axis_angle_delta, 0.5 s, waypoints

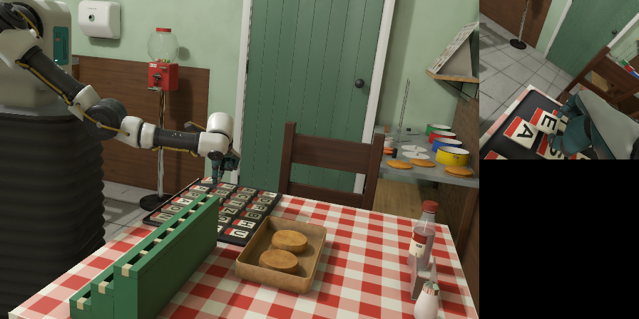R 556 55 50, -10 6 -99, 22 98 3, 19, tips 16 23 124, 15 69 125, 6 44 67, -10 40 59, -21 40 54. Base. Camera 722 -1199 498, -8 95 -29, 99 10 7

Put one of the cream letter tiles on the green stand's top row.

position: 4.7 -11.5 3.8; rotation: -0.15 -0.99 0.03 15.4; gripper: 0.4; thumb: 0.1 0.8 -0.1; index: 0.1 -0.7 -0.1; middle: 0.0 0.1 -0.4; ring: -0.1 0.2 -0.3; little: 0.0 0.2 -0.3
base: 0.0 0.0 0.0
